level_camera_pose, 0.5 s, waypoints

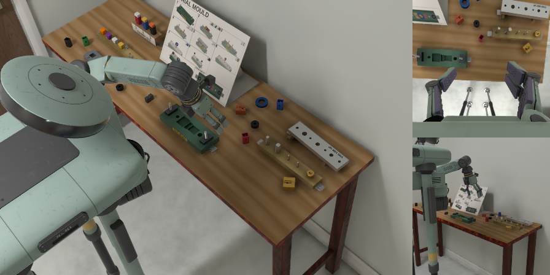R -100 1206 1092, 27 94 22, 70 -3 -72, 98. Base. Camera 1437, -7 76 64, 100 9 0
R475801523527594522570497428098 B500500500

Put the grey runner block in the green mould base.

R455811547518593531572508431031
